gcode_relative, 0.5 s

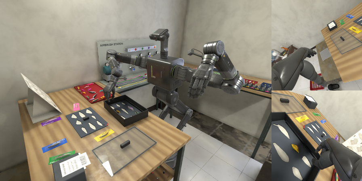R 496 -110 90, -1 0 -100, 96 28 -1, 11, tips 15 29 124, 16 66 125, 6 44 73, -10 40 66, -21 39 59. L 351 490 330, 0 0 -100, -98 -17 0, 96, tips 15 12 123, 21 -106 124, 4 -106 125, -13 -107 122, -28 -104 102. Base. Camera 989 811 625, -58 -71 -41, -78 63 0

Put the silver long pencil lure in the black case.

T1 G91 G1 X7.5 Y-70.5 Z0.8 A0.0 B0.2 C29.4 S13.1
T1 M100 (thumb) 0.1 -2.3 1.1
T1 M100 (index) 0.1 1.4 1.1
T2 G91 G1 X-0.1 Y0.7 Z-0.2
